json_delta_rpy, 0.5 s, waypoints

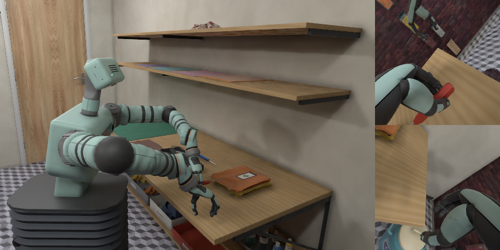R 506 -251 888, 2 0 -100, 100 -3 2, 40, tips 13 13 104, 18 65 105, 3 65 105. L 493 -18 874, 0 0 -100, -39 92 0, 13, tips 13 -28 104, 17 -53 105, 3 -54 105. Base. Camera 394 -1103 1431, 5 96 -27, 100 -5 3

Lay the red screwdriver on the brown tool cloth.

{"right": {"position": {"x": 0.0, "y": -0.1, "z": 0.0}, "thumb": {"thumb_x": 0.2, "thumb_y": 0.0, "thumb_z": -0.2}, "index": {"index_x": 0.0, "index_y": 0.5, "index_z": 0.1}, "middle": {"middle_x": 0.0, "middle_y": 0.2, "middle_z": 0.0}}, "left": {"position": {"x": -5.7, "y": 14.3, "z": 5.1}, "rotation": {"roll": 0.0, "pitch": 0.0, "yaw": 20.8}, "grip": 0.00, "thumb": {"thumb_x": 2.1, "thumb_y": -16.4, "thumb_z": -5.8}, "index": {"index_x": -0.4, "index_y": 11.3, "index_z": -3.6}, "middle": {"middle_x": 0.3, "middle_y": 5.8, "middle_z": -2.2}}, "base": {"forward": -0.1, "left": 0.0, "turn_left": 0.0}}
